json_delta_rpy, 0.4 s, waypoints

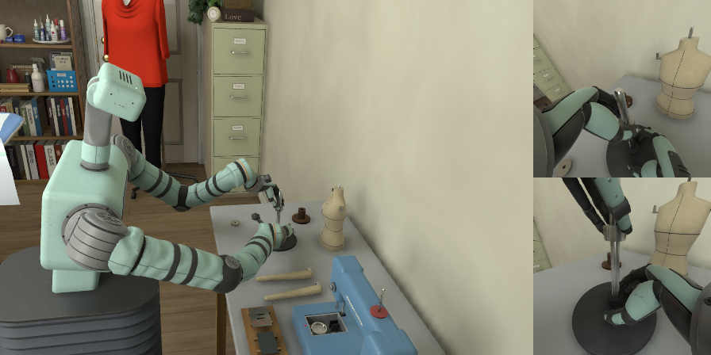R 586 187 28, -12 71 -70, 96 27 11, 45, tips 13 11 105, 18 69 105, 3 68 105. L 587 196 135, 46 -30 -83, -52 -85 1, 24, tips 17 -22 104, 17 -57 105, 4 -59 105. Base. Camera 231 -1056 860, 22 88 -43, 98 -21 6

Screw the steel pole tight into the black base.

{"right": {"position": {"x": 0.5, "y": -0.1, "z": -6.1}, "rotation": {"roll": -0.5, "pitch": 0.0, "yaw": -0.5}, "grip": 0.62, "thumb": {"thumb_x": -4.0, "thumb_y": -5.6, "thumb_z": -0.5}, "index": {"index_x": 0.0, "index_y": 0.5, "index_z": 0.1}, "middle": {"middle_x": -1.9, "middle_y": -1.6, "middle_z": 0.1}}, "left": {"position": {"x": -0.4, "y": -2.0, "z": -2.0}, "rotation": {"roll": 0.9, "pitch": 0.3, "yaw": 14.0}, "grip": 0.26, "thumb": {"thumb_x": 0.3, "thumb_y": -1.4, "thumb_z": -0.6}, "index": {"index_x": 0.8, "index_y": 0.6, "index_z": -0.1}, "middle": {"middle_x": 0.0, "middle_y": 0.8, "middle_z": 0.1}}, "base": {"forward": 0.1, "left": 0.4, "turn_left": 0.0}}
